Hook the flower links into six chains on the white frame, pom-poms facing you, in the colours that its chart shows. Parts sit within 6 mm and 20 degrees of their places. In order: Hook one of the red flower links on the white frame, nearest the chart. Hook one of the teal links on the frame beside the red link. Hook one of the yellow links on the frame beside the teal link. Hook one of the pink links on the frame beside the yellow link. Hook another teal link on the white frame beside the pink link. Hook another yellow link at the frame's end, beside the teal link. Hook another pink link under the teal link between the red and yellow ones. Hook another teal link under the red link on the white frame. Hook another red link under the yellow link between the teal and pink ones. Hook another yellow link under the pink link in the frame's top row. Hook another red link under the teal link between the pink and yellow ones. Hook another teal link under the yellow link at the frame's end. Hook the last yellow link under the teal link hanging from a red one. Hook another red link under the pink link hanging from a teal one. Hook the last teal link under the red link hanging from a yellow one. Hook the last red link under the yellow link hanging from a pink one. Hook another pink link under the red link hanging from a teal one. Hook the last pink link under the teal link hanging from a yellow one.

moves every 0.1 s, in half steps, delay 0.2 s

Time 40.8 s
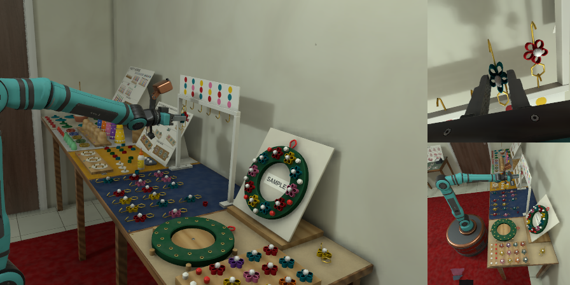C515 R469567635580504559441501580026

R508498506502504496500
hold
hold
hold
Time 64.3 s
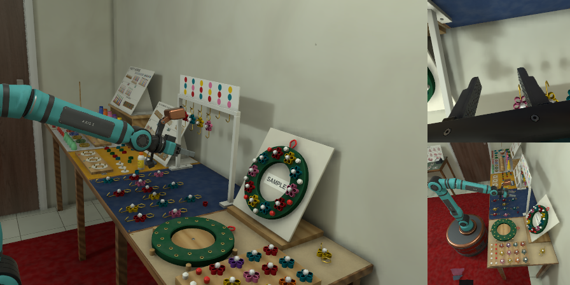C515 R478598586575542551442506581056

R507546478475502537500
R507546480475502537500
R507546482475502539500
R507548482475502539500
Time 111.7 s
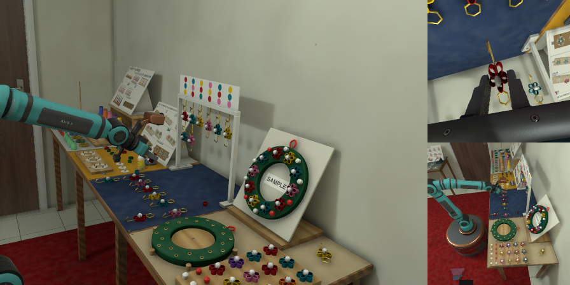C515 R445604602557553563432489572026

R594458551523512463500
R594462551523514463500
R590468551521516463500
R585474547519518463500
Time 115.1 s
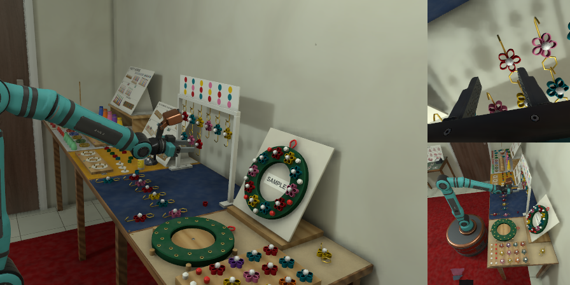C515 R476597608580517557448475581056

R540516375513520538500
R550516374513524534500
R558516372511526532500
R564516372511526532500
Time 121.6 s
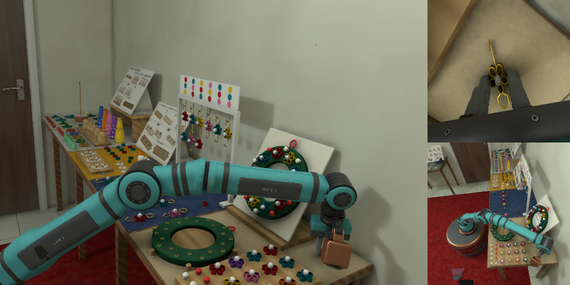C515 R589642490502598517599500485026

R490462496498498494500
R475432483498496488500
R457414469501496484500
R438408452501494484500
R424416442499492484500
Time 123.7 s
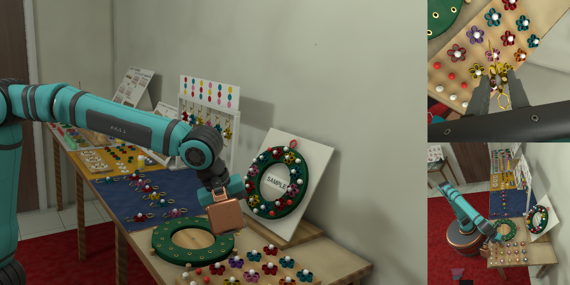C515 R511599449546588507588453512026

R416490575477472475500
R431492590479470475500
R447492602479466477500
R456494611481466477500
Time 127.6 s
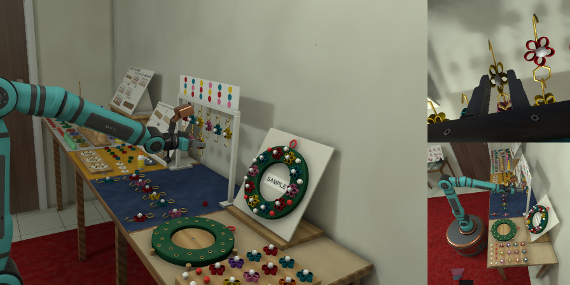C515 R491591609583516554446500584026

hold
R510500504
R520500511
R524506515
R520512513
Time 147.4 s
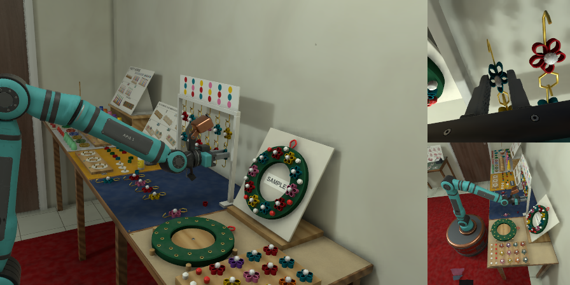C515 R515593582584500555445500584026

hold
hold
hold
hold
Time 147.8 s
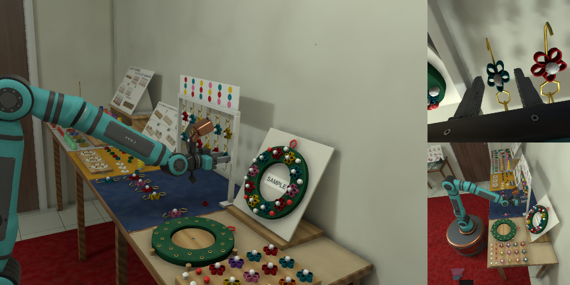C515 R515595583584499555445500584056

hold
R484502491498502504500
R469502483494504510500
R441502470487506518500
R421506463483508525500
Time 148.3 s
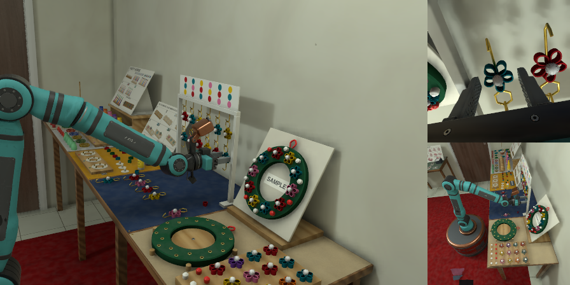C515 R514596582584501554446500584056

R409510465479508533500
R405516471477508537500
R409518479475506537500
R412522487477504537500
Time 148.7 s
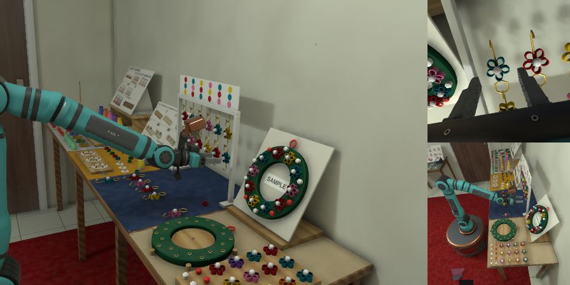C515 R500597576585521549450501587056

R416524495477502539500
R420524499477500539500
R422526503477498539500
R426526506477498537500
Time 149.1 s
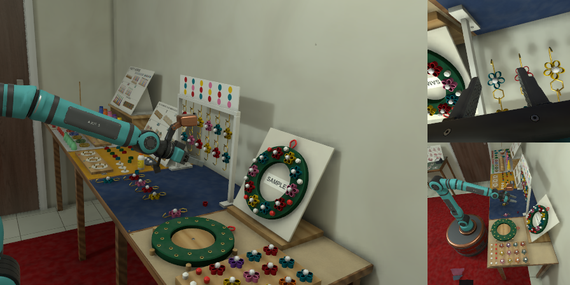C515 R484601573577548541452502588056

R430528508477498537500
R434528508477496537500
R440528510477496539500
R442528510477494539500
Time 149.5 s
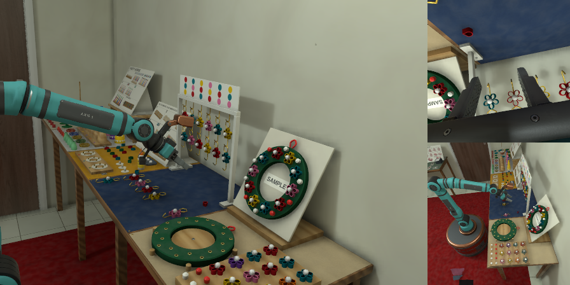C515 R470606574563571533450504586056

R446530510477494539500
R448530508477494537500
R454532509477496537500
R458534509477496537500
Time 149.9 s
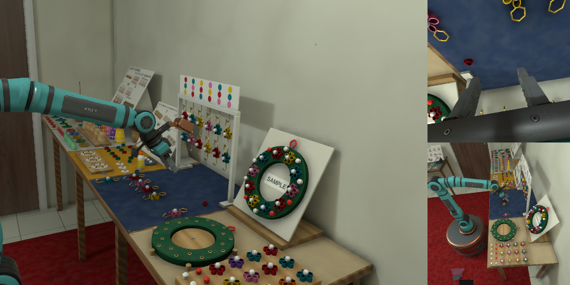C515 R460611576542588522446505584056

R462534509477496539500
R464534507477496539500
R468534507477496537500
R472536505477496537500
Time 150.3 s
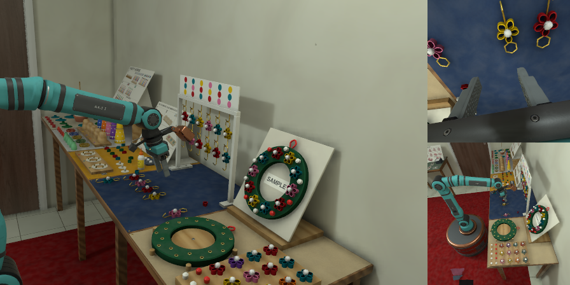C515 R452617577519598509443504582056

R476538503477496537500
R480540503477498539500
R484542501477498537500
R488544502479498535500
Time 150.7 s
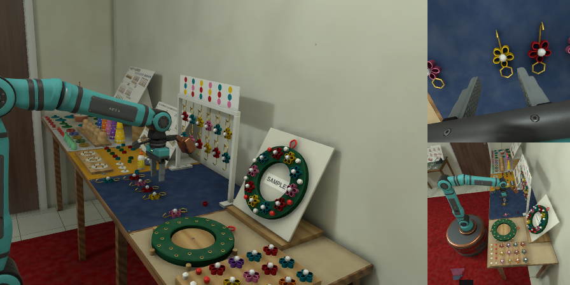C515 R446623578496600494440503580056

R492542500483498527500
R496534500489500520500
R498520498
hold
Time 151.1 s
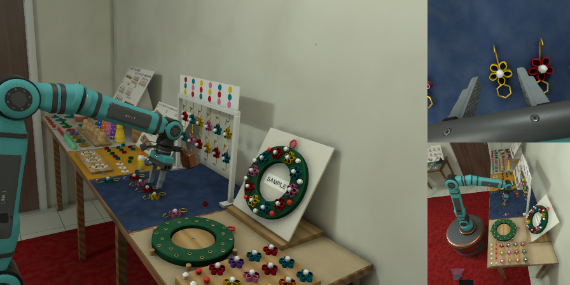C515 R444631578476595481438500579056

hold
hold
hold
R500520498498500500500
R500536498
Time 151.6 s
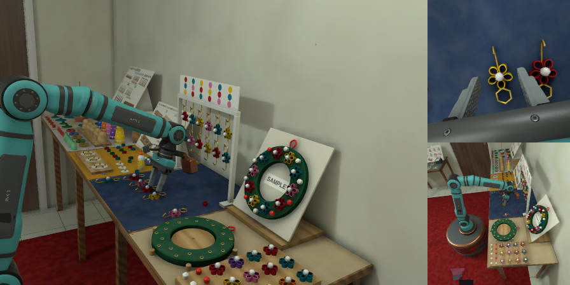C515 R444632578473594480439500579056

R500546498
R498540500
R498528498
R498518500
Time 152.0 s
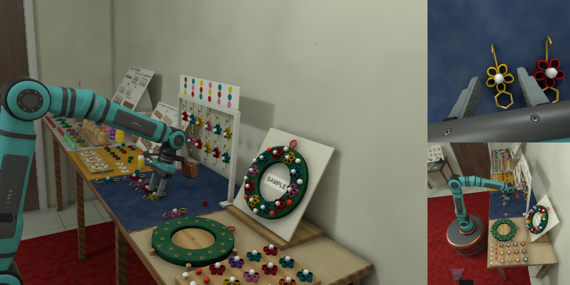C515 R444640578473594479439500579056

R500508498
hold
hold
R498502500500500500466
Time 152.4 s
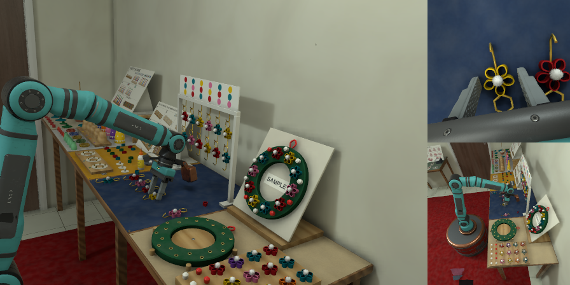C515 R444641578473594479439500579056

hold
hold
hold
hold
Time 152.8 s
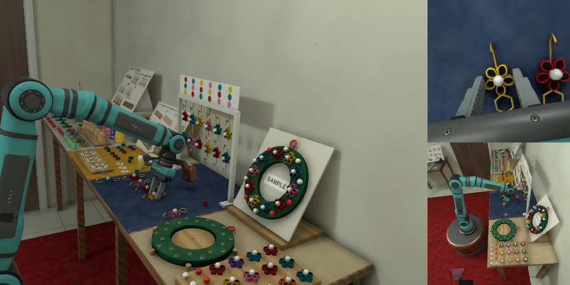C515 R444641578473594479439500579038

hold
hold
hold
hold
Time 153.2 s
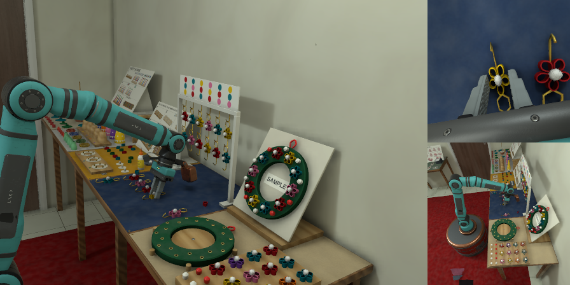C515 R444641578473594479439500579028

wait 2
R500490498504500496500
R500478500510500492500
R500464504522500489500
R502460510531498485500
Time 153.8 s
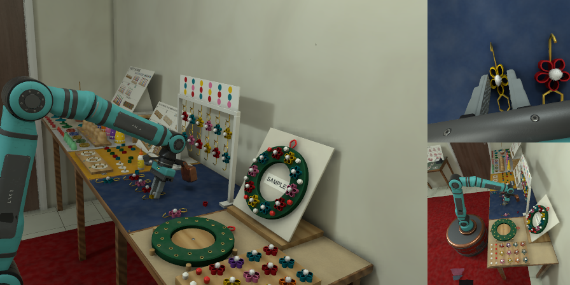C515 R444640578474594480439500579026

R501460516537498481500
R501464520539498479500
R503468526541498479500
R505470530541498479500
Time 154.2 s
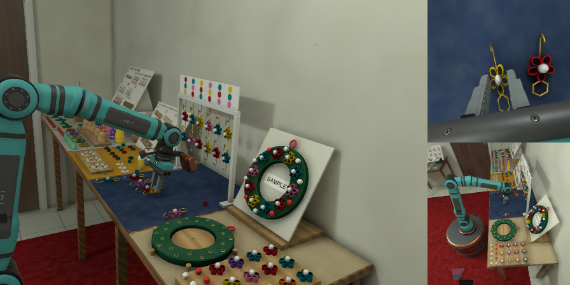C515 R445633581483599499437491577026

R507474534539498477500
R505476540539498477500
R507478546539498475500
R506482552539498475500
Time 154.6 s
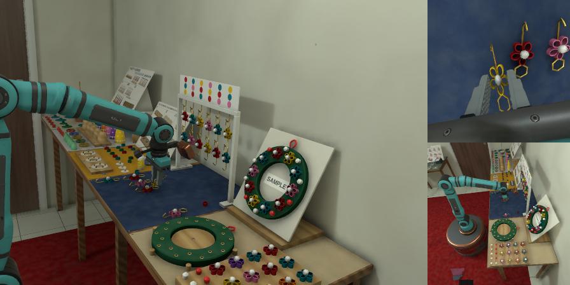C515 R446628587497597523434480573026

R508484556537500473500
R510486562535500471500
R512488570535502469500
R514490576533502469500
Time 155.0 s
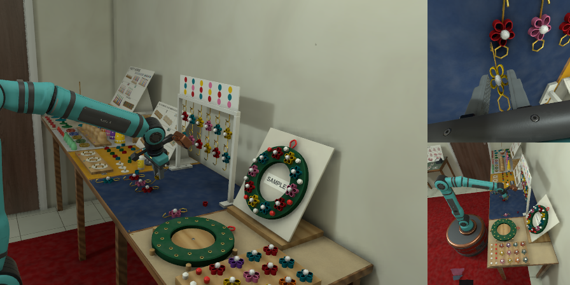C515 R447624597511588546430475567026

R513492584533504467500
R515492591529506467500
R515494597527510465500
R517492599523512465500
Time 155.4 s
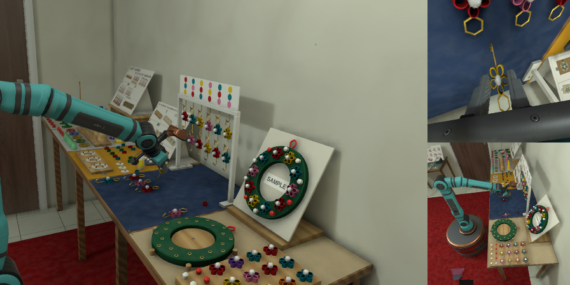C515 R450621613531571564426476562026

R515492597519514465500
R515492593515516466500
R517490589513520468500
R521490589509524468500
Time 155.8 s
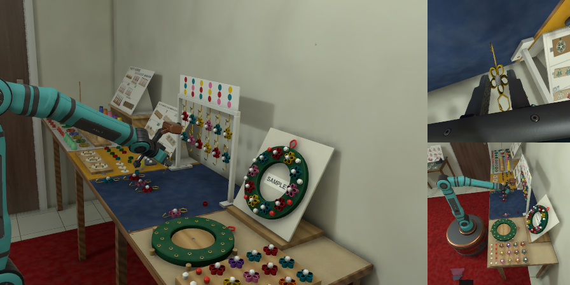C515 R453620631550553568427484566026

R525488583505530468500
R528490571499532472500
R526492555499530478500
R525494539499522484500
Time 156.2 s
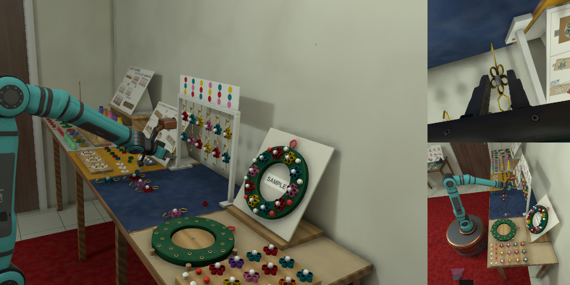C515 R458618647570539559437495578026

R519496521498514490500
hold
R504500500
hold
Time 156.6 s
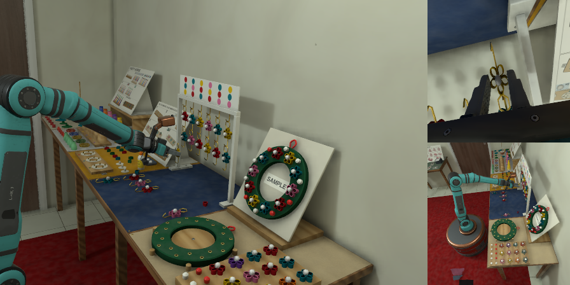C515 R462617652579534551446500584026

hold
hold
hold
hold
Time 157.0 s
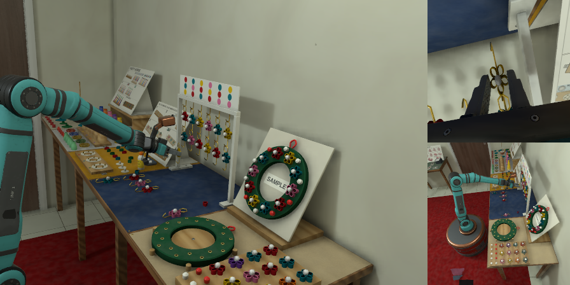C515 R462617653579534550446501584026

R500498496
R500498494
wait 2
R500500498
hold
R502500500
R512500504
R520502511
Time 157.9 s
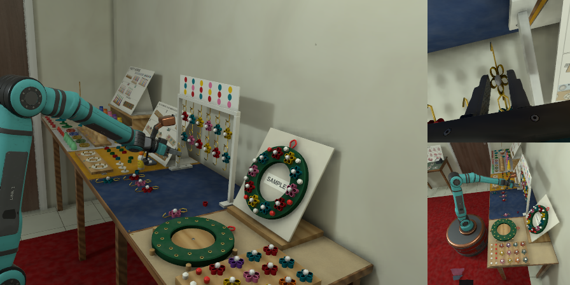C515 R462617652579534550446501584026

R524506513
R520512513
R514516506
R508520504
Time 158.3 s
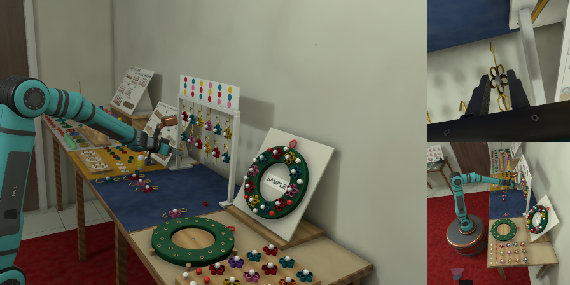C515 R466617654579535550446501584026

R504518500
R502512498502500500530
hold
hold
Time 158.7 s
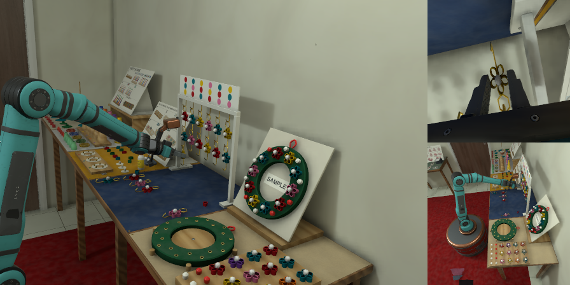C515 R467621656579534550446501584026

R498500498
hold
hold
R498500496
R488502490500496504500
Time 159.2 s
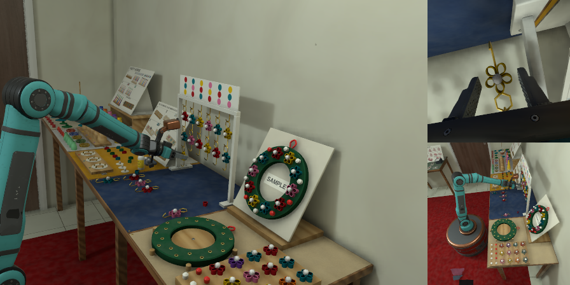C515 R467621656579534551446500584056

R477502481502490508500
R463504473506484514500
R455508467507478522500
R449512464505474530500
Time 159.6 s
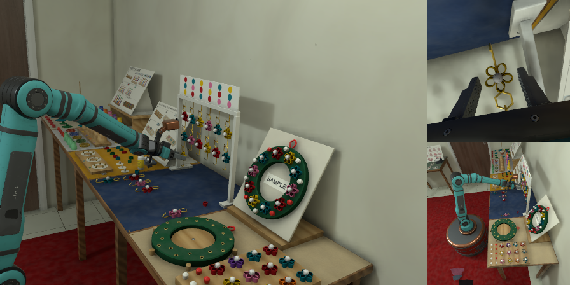C515 R463622653575537555442496581056

R449516462503474534500
R453514466503478532500
R461512471501482528500
R463510475499484526500
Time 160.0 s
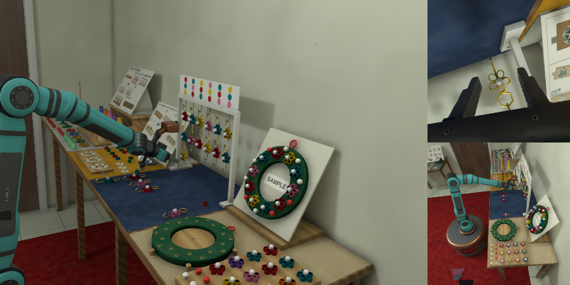C515 R453624646555550567432480570056

R459512471495482528500
R451512466491482534500
R447508466487482538500
R445506468485482538500
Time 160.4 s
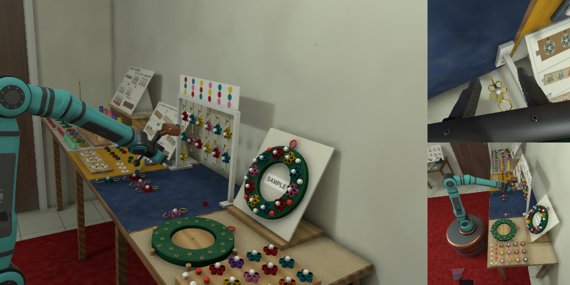C515 R447625642539559571429471564056

R443502470483482535500
R443500470479484535500
R445498472475488533500
R447496476471488533500
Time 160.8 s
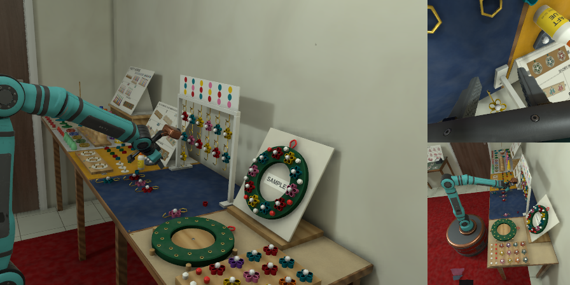C515 R436626636516573566430461560056

R449494478469490531500
R451494478467490529500
R455496481465492525500
R457496483463494523500
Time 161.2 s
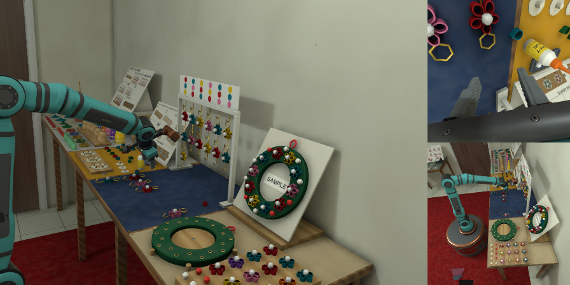C515 R427625632497586551434460563056

R460500485461496519500
R464504485459498519500
R470506487460498515500
R474508489458500515500
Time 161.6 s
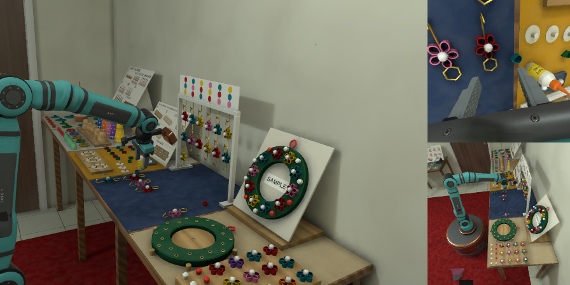C515 R419625628484594529437468571056

R476512491458500513500
R480516491458500511500
R484520491458500509500
R488524494460502507500
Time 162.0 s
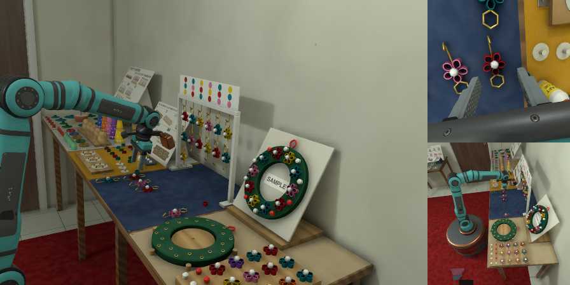C515 R415627626476597502440483578056

R492526496468502505500
R494526498478502503500
R496516496488500504500
hold
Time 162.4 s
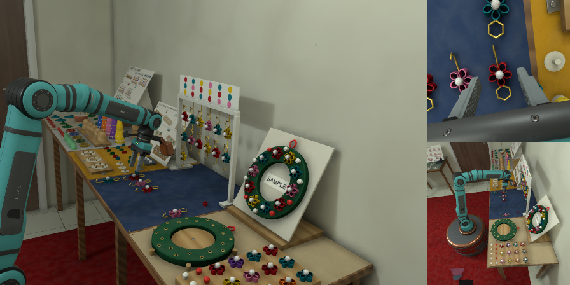C515 R414631626473595482441499581056

R500502498
hold
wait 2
R498518498500500498500
R498534498
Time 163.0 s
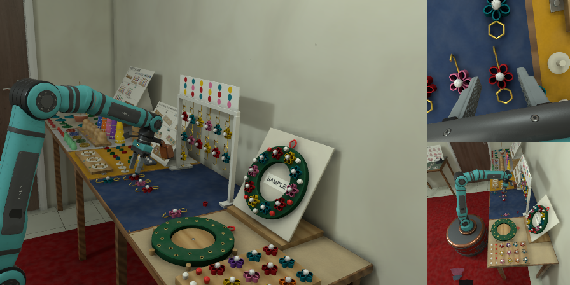C515 R414632626472594480441500581056

R498544498
R500538498
R498528496
R498518498
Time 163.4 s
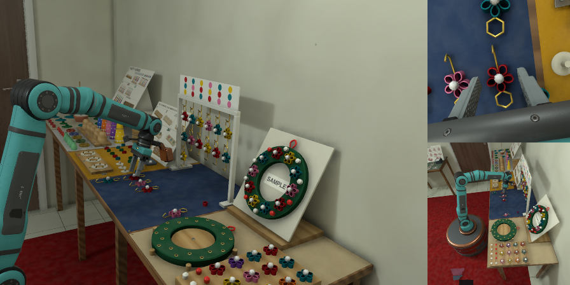C515 R413639626473594479441500581056

hold
R500502498
hold
R500500498500500500466
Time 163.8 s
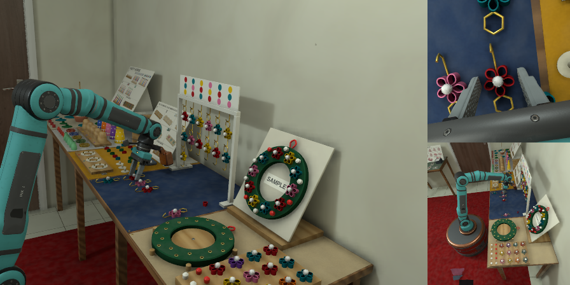C515 R413641626473594479441500581056

hold
hold
hold
hold
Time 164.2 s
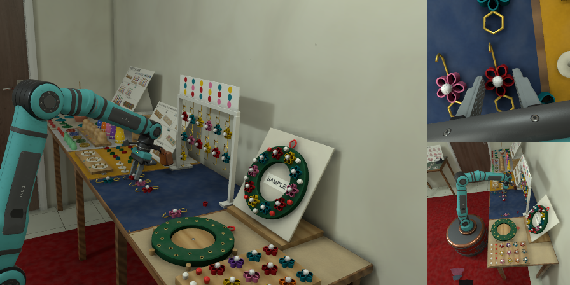C515 R413641626473594479441501581037

hold
hold
hold
hold
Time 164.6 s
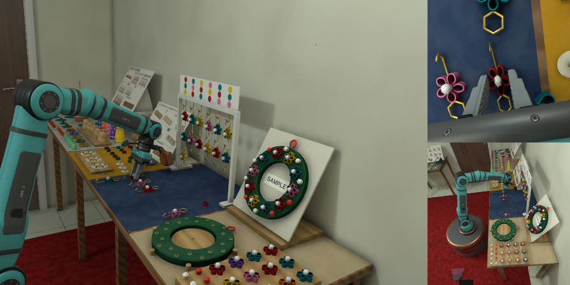C515 R413641626473594479441501581027

hold
R500492498508500498500
R502482498514500496500
R506472498526498495500
R510472500536498493500
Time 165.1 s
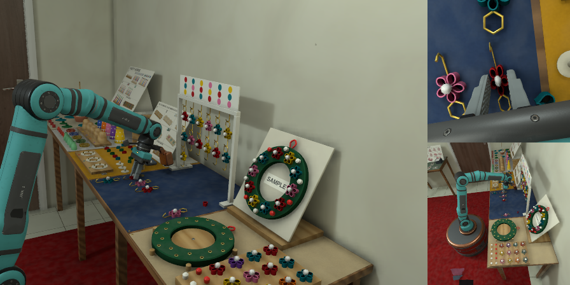C515 R413640626473595482441499581026

R516472501542498491500
R518474501544500489500
R524478501544500487500
R528480503544500485500
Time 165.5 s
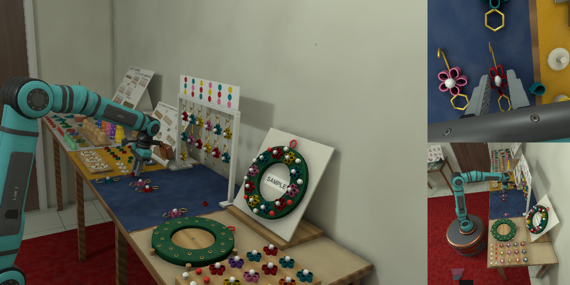C515 R416635626477597503439484578026

R534482503543502483500
R538484503543504479500
R544484503541506477500
R548488504539506475500
